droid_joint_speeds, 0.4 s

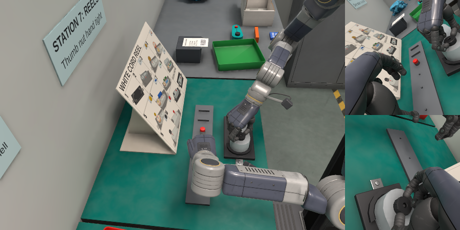R joints 53 28 -116 110 7 -63 32, 334 26 57, -1 1 -100, 76 65 0, 15, tips 17 25 106, 17 66 108, 6 44 70, -10 40 63, -21 40 57. L joints 56 33 -56 79 83 -91 -81, 451 165 122, 4 -34 -94, -9 94 -34, 65, tips 15 -7 125, 24 -87 126, 7 -86 125, -10 -40 66, -21 -39 60. Torso joints 744. Base. Camera 459 691 794, 12 -72 -69, -99 -11 -6

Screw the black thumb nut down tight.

[0.04, -1.19, 0.15, -0.31, -1.65, -0.91, 1.22, 0.85, 0.000, 0.000, 0.000, 0.000, 0.000, 0.000, 0.000, 0.000, 0.000, 0.000, 0.000, 0.000, 0.000, 0.000, 0.000, 0.00, 0.00, 0.00, 0.00, 0.00, 0.00, 0.00, 0.32, 0.000, 0.000, 0.000, 0.000, 0.000, 0.000, 0.000, 0.000, 0.000, 0.000, 0.000, 0.000, 0.000, 0.000, 0.000, 0.000, 0.000, 0.000, 0.000]
